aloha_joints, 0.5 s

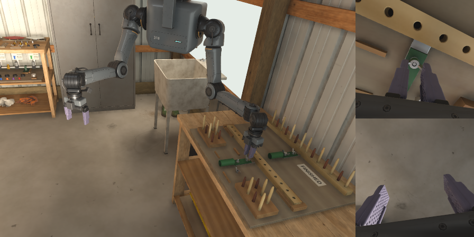R joints 33 -2 14 70 -38 -105 26, 595 -266 170, 0 0 -100, 0 100 0, 94. L joints 9 8 54 84 -25 -96 -68, 343 587 68, 0 0 -100, 63 78 0, 23. Torso joints 607. Base. Camera 1488 537 870, -82 -26 -50, -34 94 9
[0.153, 0.139, 0.940, 1.463, -0.439, -1.674, -1.190, 0.24, 0.575, -0.034, 0.243, 1.224, -0.660, -1.833, 0.457, 1.00, 0.607, 0.000, 0.000, 0.000]

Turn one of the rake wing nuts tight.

[0.123, 0.140, 0.820, 1.484, 0.072, -1.672, -0.460, 0.24, 0.575, -0.034, 0.243, 1.224, -0.660, -1.833, 0.457, 1.00, 0.607, 0.000, 0.000, 0.000]
